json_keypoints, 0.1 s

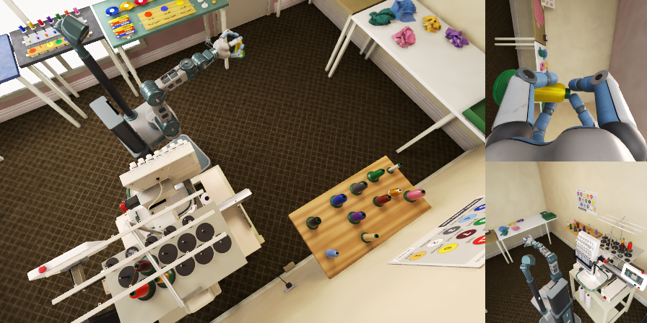R 614 -201 407, 100 -3 -3, 0 -71 71, 36, tips 0 -33 157, 19 0 152, 0 21 152, -36 0 157. Base. Camera -127 -1015 1338, 26 27 -93, 73 -68 1
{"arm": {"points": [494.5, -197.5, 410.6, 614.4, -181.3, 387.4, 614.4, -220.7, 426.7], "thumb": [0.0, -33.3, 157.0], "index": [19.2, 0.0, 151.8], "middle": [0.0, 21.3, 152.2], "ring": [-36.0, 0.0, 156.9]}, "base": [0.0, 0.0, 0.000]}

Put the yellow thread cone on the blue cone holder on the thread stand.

{"arm": {"points": [495.3, -197.8, 410.3, 615.2, -187.5, 392.5, 615.1, -216.0, 420.9], "thumb": [0.0, -22.7, 153.4], "index": [18.0, -2.0, 151.3], "middle": [-6.0, 20.0, 151.7], "ring": [-16.0, -2.0, 149.9]}, "base": [-8.6, 0.0, 0.009]}
